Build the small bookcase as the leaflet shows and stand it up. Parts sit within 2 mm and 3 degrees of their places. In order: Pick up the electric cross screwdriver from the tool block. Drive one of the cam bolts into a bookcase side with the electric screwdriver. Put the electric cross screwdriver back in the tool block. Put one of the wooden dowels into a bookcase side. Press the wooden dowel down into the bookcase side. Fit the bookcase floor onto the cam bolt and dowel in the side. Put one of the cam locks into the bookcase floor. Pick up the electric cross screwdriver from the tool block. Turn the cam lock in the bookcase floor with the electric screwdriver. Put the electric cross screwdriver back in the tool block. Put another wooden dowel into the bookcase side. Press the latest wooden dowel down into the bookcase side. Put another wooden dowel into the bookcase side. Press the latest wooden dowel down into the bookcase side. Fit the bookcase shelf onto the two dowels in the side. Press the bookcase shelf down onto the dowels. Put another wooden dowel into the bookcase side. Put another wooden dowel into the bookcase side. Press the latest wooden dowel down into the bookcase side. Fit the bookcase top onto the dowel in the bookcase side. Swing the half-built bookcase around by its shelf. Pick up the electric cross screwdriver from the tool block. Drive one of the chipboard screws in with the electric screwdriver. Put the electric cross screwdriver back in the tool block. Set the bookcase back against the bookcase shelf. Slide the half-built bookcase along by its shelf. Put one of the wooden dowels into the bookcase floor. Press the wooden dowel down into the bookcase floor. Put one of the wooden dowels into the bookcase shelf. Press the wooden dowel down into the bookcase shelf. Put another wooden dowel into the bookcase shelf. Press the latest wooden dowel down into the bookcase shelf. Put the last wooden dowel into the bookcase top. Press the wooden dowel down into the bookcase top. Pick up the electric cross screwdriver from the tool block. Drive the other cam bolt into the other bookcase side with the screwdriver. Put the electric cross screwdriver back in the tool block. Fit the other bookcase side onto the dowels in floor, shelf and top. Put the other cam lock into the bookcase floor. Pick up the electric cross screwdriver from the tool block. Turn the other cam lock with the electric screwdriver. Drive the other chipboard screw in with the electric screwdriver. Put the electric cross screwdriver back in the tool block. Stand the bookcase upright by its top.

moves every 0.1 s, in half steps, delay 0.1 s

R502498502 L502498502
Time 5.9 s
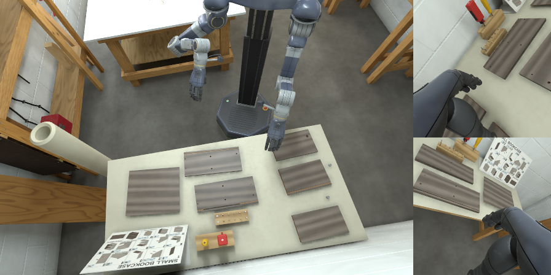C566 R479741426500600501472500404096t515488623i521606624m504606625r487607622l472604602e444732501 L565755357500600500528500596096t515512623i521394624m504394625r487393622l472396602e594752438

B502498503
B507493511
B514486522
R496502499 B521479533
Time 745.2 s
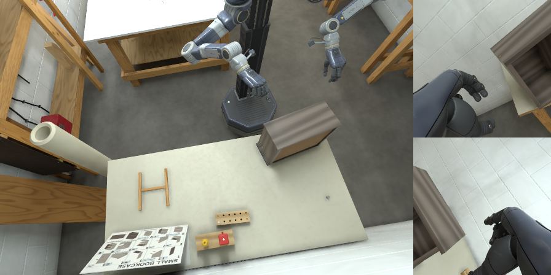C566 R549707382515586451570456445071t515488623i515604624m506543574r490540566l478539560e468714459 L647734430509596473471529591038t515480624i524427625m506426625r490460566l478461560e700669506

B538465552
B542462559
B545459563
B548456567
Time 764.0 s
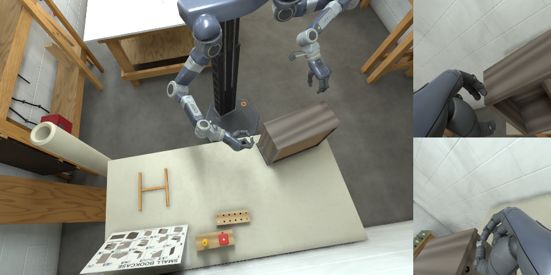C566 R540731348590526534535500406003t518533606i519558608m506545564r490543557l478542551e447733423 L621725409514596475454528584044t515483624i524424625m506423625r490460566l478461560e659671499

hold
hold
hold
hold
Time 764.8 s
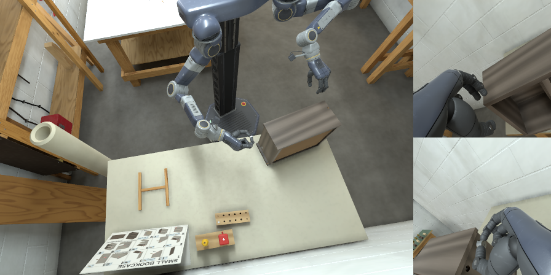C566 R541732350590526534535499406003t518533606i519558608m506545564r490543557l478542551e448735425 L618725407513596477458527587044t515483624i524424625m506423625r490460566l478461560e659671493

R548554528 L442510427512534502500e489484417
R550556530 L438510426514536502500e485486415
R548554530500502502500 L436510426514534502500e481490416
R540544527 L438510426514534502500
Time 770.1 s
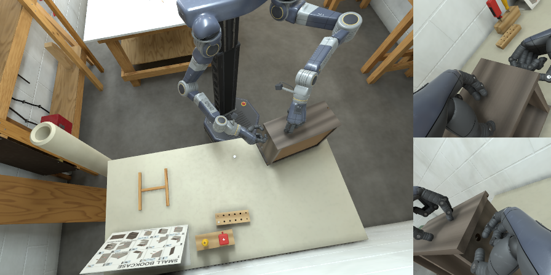C566 R560751365591526533534500406010t517529606i517565608m506543574r490540563l478539558e459744435 L584736366500600500520500598044t514484624i524424625m506424625r490460566l478461560e643674450

R510500503r500500502 Lt502498500
R510500503r500500502l500500501 Lm500499501
R510500503 Li500499500
R510500503
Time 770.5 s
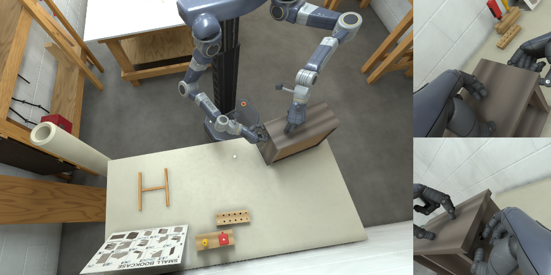C566 R563751365591526533535500406010t517529606i517565608m506543574r490540566l478539559e460745434 L584736366499600499520501598044t514484624i524425625m506425625r490460566l478461560e643674450

R510500503 Lt502497501i500498500m500498501
R511500505 Lt503497501
hold
R502500502e494498497 L503520504t503496501
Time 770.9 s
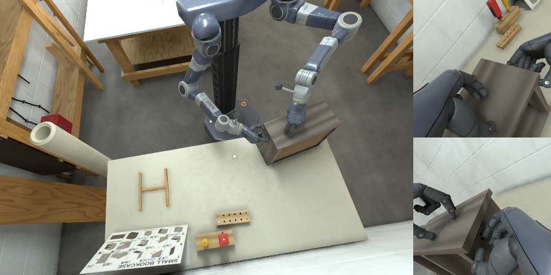C566 R563751365591526533534500406009t517530606i518564608m506543574r490540566l478539559e460745434 L584736366500600500520500598044t514484624i523424625m506424625r490460566l478461560e643674450

R494500497i500500499e492496497 L503512504
R483500494t501499501e492496501 L503502504t503497500m500498501
R475498491 L501488504t503497500m500498501
R471498492i500500501 L501468504i500501500
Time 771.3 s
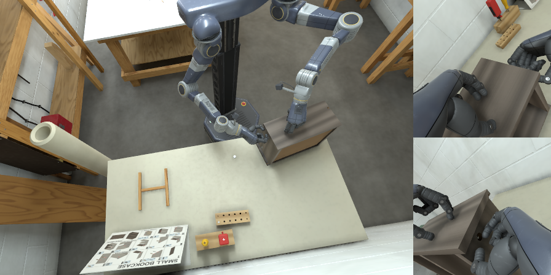C566 R560752364591526533535500406010t518529606i518565607m506543574r490540566l478539559e458744435 L585735367500600500520500598043t517481625i524423625m507423626r490460566l478461560e643673450

R473498496i500500501 L499456504t499501500m500500499e501474504
R484498498 L499470506t498502499m500501499
R494498501 L499488504
hold
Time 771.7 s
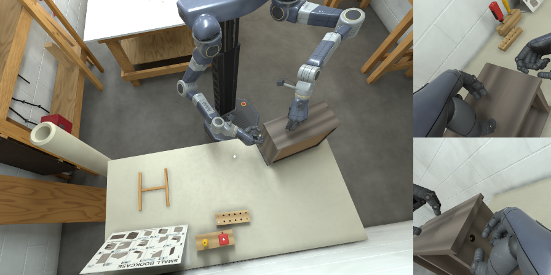C566 R556751363591526533535500406010t518529607i518565608m506543574r490540566l478539559e458744435 L585729367500600500520500598043t516482624i524424625m507423625r490460566l478461560e643669451

Lt499501500
hold
hold
hold
R501500506
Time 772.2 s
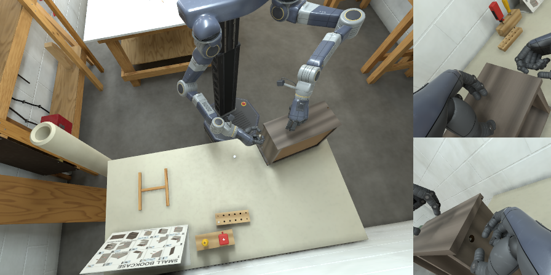C566 R556751363591526533535500406010t518529607i518565608m506543574r490540566l478539559e458744435 L585729367500600500520500598044t515483624i524424625m507423625r490460566l478461560e643669451

hold
hold
hold
R476494501
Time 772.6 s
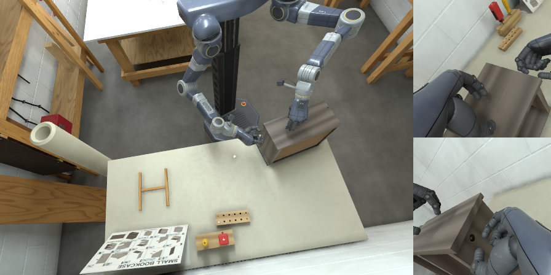C566 R556751363591526533535500406010t518529607i518565608m506543574r490540566l478539559e458744436 L585729367500600500520500598044t515483624i524424625m507423625r490460566l478461560e643669451

R452490502
R432484503
R422482502e470486520
R415482501e453472512
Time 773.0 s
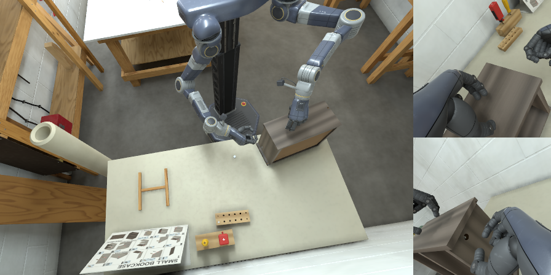C566 R543749363591526533534500406010t518529607i518565608m506543574r490540566l478539559e453742441 L585729367500600500520500598044t515483624i524424625m507423625r490460566l478461560e643670451

R420482503e418440493 L500498502
R434484503e409422480
R450490501e431430479
R474494501e466460486
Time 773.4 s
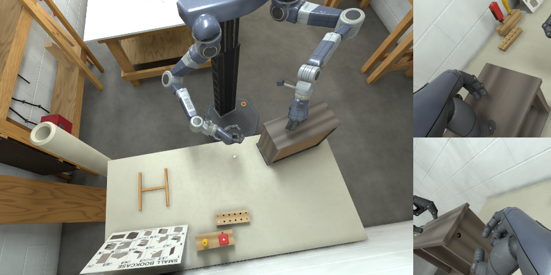C566 R528746363591526533534500406010t518529607i518565608m506543574r490540566l478539559e436728439 L585729367500600500520500598044t515483624i524424625m507423625r490460566l478461560e643670451

hold
hold
hold
hold
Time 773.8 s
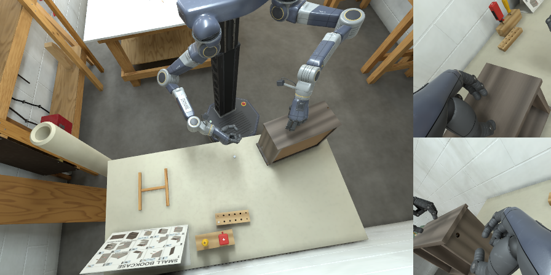C566 R527745363591526533535500406010t518529607i518565608m506543574r490540566l478539559e435726438 L585729367500600500520500598044t515483624i524424625m507423625r490460566l478461560e643670451

hold
R499510504499496510500t500498500i500502500 L511482521494494497500
R499524506499492520500 L526464541485488494500
R499532510498490529500 L536450556479484493500
R498538512499488534500 L541442565475480493500
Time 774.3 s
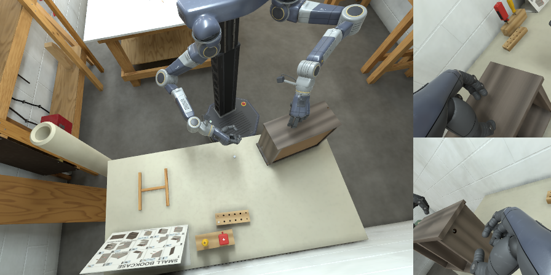C566 R526749363586535537538503408013t518527607i518566608m506543574r490540566l478539559e432721434 L588724372503600493514507599044t515483624i524424625m507423625r490460566l478461560e648665459

R498540512499488536500e477444447 L544438569475478493500e528464577
R497540508499488534500e480442444 L544440569475480491500e528486575
R495542505497490535500 L541440567475480491500e528510575
R492542503497492537500 L541440565475480491500e525528569
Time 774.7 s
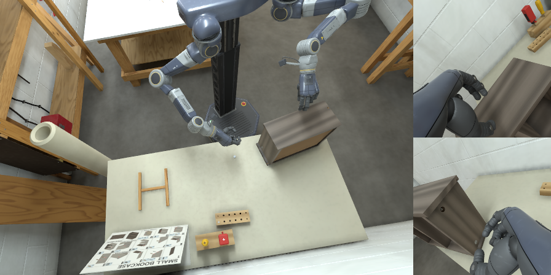C566 R525759365570556543544513411013t518527607i518567608m506543574r490540566l478539559e428709423 L598711385511596474500526596044t515483624i524424625m507423625r490460566l478461560e655662476

R490538503497492537500 L543442565475478491500e521530566
R490538503497490537500 L541444563475478493500
R488540504495492537500 L533452554481482494500
R486538500493492537500 L526464541485488494500e503508540
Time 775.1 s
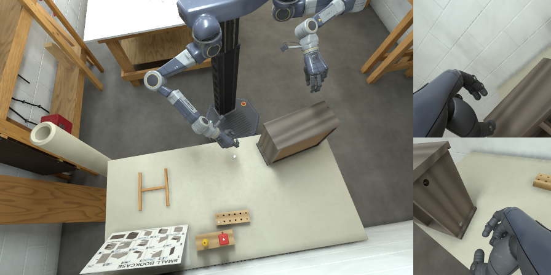C566 R522769366549574546545524414013t518527607i518567608m506543574r490540566l478539559e429696409 L607698398521588458487545588044t515483624i524424625m507423625r490460566l478461560e658665490

R486536498493492537500 L515482522e503516522
R485536496493494537500 L505494507498498498500e503510506
R485534496491494536500e545454442 Le499502496
R485530494489494536500e537484459
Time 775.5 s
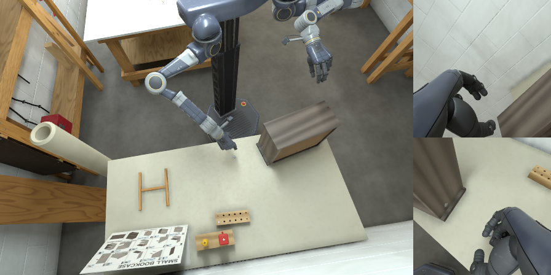C566 R518778364524587544542532415013t518527607i518567608m506543574r490540566l478539559e437683395 L610694402525586455485550585044t515483624i524424625m507423625r490460566l478461560e658667493

R485528494489494536500e536500465
R485528492486494534500e540502464
R487526490484494534500
R488526487482494533500
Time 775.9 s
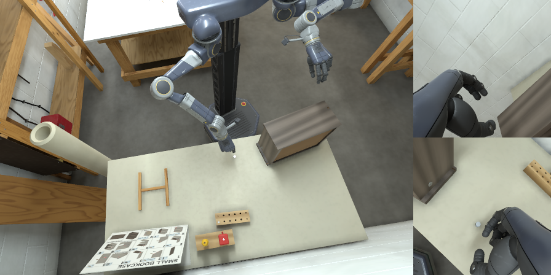C566 R513785362498593536537534414013t518527607i518567608m506543574r490540566l478539559e445683387 L610694402525586455485550586044t515483624i524424625m507423625r490460566l478461560e658667493

R490524485480492533500
R492522485480492531500e539528477
R496520486478490529500e532542486
R498518486475488527500
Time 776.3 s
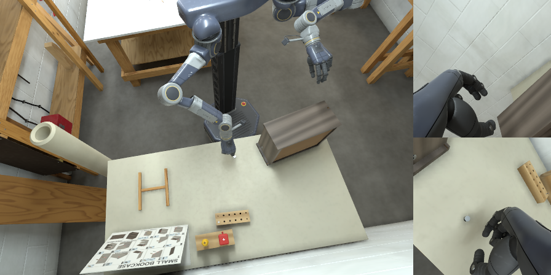C566 R511790358474594522534530411013t518527607i518567608m506543574r490540566l478539559e452689383 L610695402525586455485549586044t515483624i524424625m507423625r490460566l478461560e658667493

R502518486475488527500e542538484
R506518485475488526500e537546491
R511516488475484522500e537542493
R515516488472482520500e534544497
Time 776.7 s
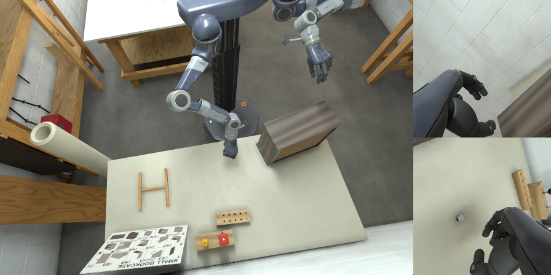C566 R511794353454589501538521410013t518527607i518567608m506543574r490540566l478539559e460697380 L610694402525586455485549586044t515483624i524424625m507423625r490460566l478461560e658667493

R519516491472480518500e533552504
R523516493474480516500e535546503
R528518496474476514500e530548510
R530518500475474511500e526548513
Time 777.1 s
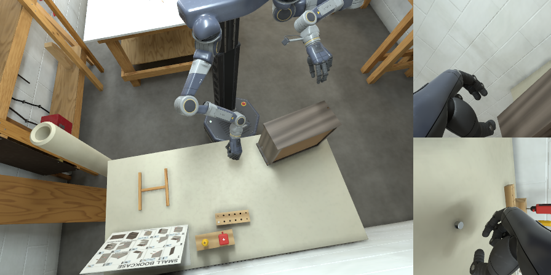C566 R515797350445580476549508413013t518527607i518567608m506543574r490540566l478539559e467708382 L610694402525586455485549586044t515483624i524424625m507423625r490460566l478461560e658667493

R527516504481478509500e518542516
R521510503485482506500e508534517
R512506502e502520512
hold
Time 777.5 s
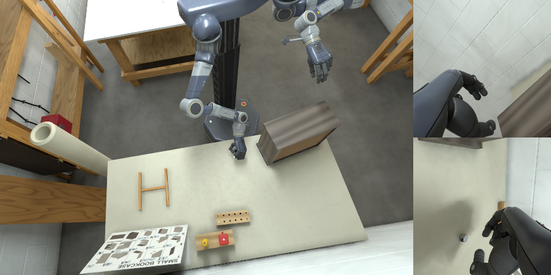C566 R521800350445572458562501421013t518527607i518567608m506543574r490540566l478539559e469715385 L610694402525586455485549586044t515483624i524424625m507423625r490460566l478461560e658667493

hold
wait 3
R498498500
R498498500498500500500
R498498500
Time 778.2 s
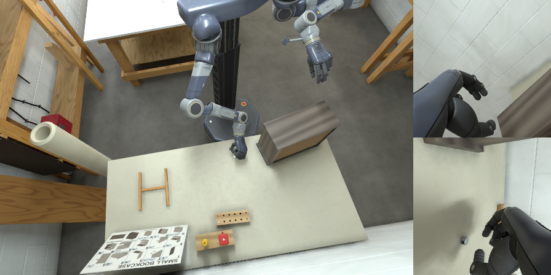C566 R521800349445572457562501421013t518527607i518567608m506543574r490540566l478539559e469715385 L610694402525586455485549586044t515483624i524424625m507423625r490460566l478461560e658667493

hold
hold
R498514502
R498530502
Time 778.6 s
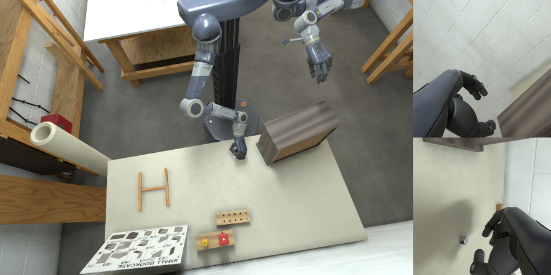C566 R521801349445572457562500421013t518527607i518567608m506543574r490540566l478539559e470716385 L610694402525586455485549586044t515483624i524424625m507423625r490460566l478461560e658667493

R498534502500498498500e502526516
R498528502e495530523
R498522502e496524519
R498516502500500500500
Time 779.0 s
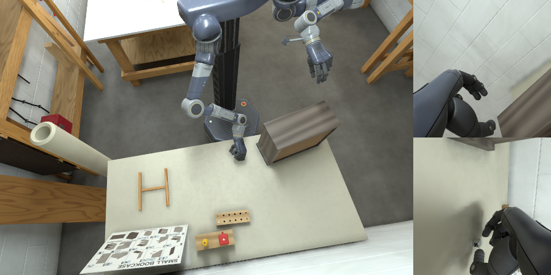C566 R521808349446572457562500422013t518527607i518567608m506543574r490540566l478539559e470721389 L610694402525586455485549586044t515483624i524424625m507423625r490460566l478461560e658667493

R500508502
hold
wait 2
Rt500505500i500495500
hold
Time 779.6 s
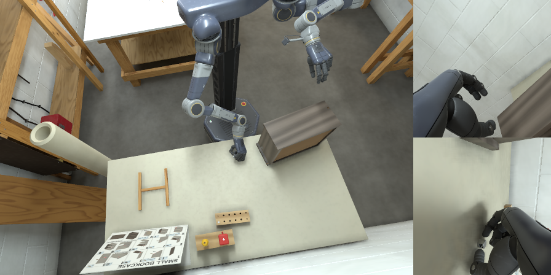C566 R521809350446572457563500422013t518527606i518567608m506543574r490540566l478539559e470722389 L610694402525586455485549586044t515483624i524424625m507423625r490460566l478461560e658667493

Ri501495500
Rt500502500i501494500
hold
Rt500502500i500494500
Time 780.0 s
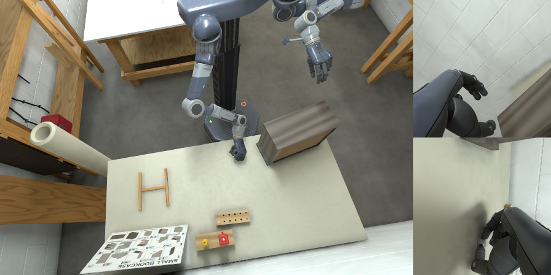C566 R521809350446572457563500422005t518532607i518560608m506543574r490540566l478539559e470722389 L610694402525586455485549586044t515483624i524424625m507423625r490460566l478461560e658667493

Rt500499499i500499499
Rt500501498i500497498m500500499r500500499l501500499
Rt501503498i501496497m500500497r500500497l501500497
Rt500502499i500498499
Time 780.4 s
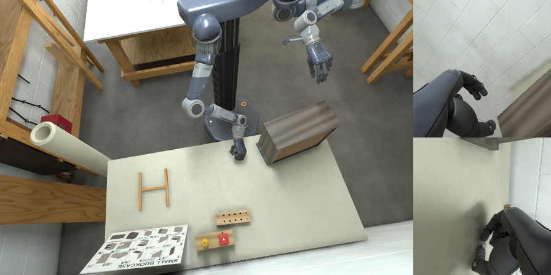C566 R521809350446572457563500422004t517532606i518557608m506543573r490540565l479539559e470722389 L610694402525586455485549586044t515483624i524424625m507423625r490460566l478461560e658667493

Rt500502499i500498499m500500497r500500497
Rt500502499m500500497r500500497l500501498
Rm500500497r500501498
Rr500501498l500501498
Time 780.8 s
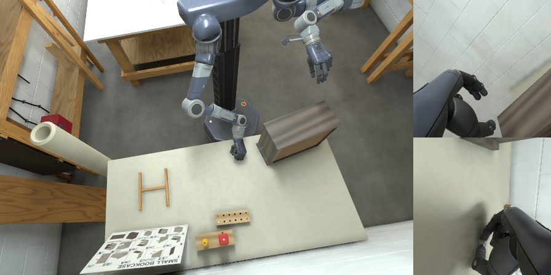C566 R521809350446572457563500422002t518533606i518558608m507543569r490540561l479540556e470722389 L610694402525586455485549586044t515483624i524424625m507423625r490460566l478461560e658667493

hold
R500494502
R498484502
R498476500
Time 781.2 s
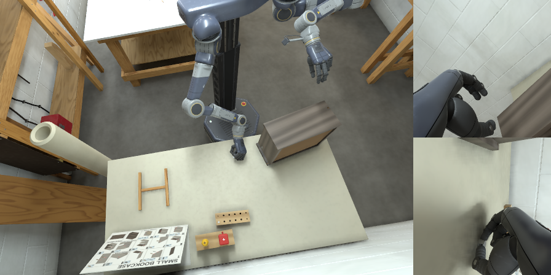C566 R521808350446572457563500422002t518534606i518558608m507543568r490541560l479540554e469721389 L610694402525586455485549586044t515483624i524424625m507423625r490460566l478461560e658667493

R500474500
R498478500503500496500
R498486500511500488500
R498494500515500480500
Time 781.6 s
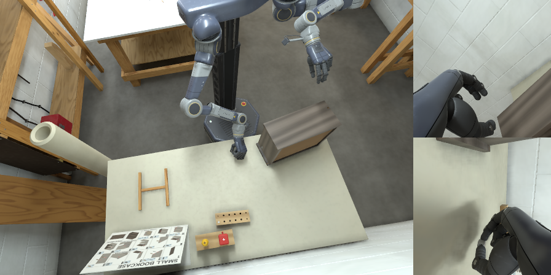C566 R521804349448574458563500422002t518534606i518558608m507543568r490541560l479540554e465718388 L610694402525586455485549586044t515483624i524424625m507423625r490460566l478461560e658667493

R496496501521500473500
R496496499524500471500
R496496499524500471500e458470506
R496496499524500471500
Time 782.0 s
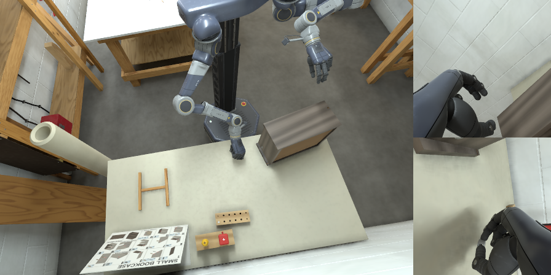C566 R521804350464589471563500422002t518534606i518558608m507543568r490541560l479540554e456713390 L610694402525586455485549586044t515483624i524424625m507423625r490460566l478461560e658667493

R496496499524500469500
R498496498522500469500
R496496501522500471500
R496498501524500471500
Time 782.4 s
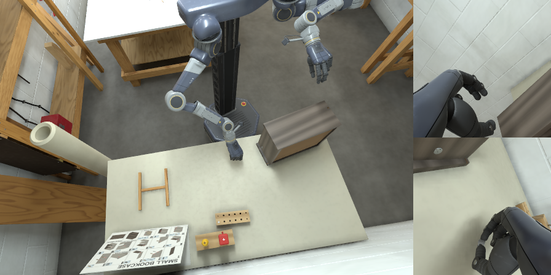C566 R521804350486598488563500422002t518534606i518558608m507543568r490541560l479540554e448707392 L610694402525586455485549586044t515483624i524424625m507423625r490460566l478461560e658667493

R496500499524500471500
R498498498524500471500
R498498500524500471500
R498500500524500471500t499501499i501496498m500501499r500501499
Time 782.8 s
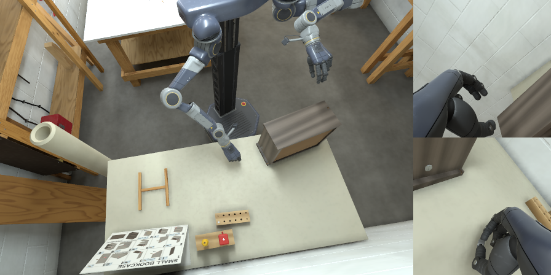C566 R521804350508599506562500422002t518534606i518558608m507543568r490541560l479540554e448699389 L610694402525586455485549586044t515483624i524424625m507423625r490460566l478461560e658667493

R498500500524500469500
R498498500524500469500
R498498500522500471500e526500482
R500504502521500475500e516522496
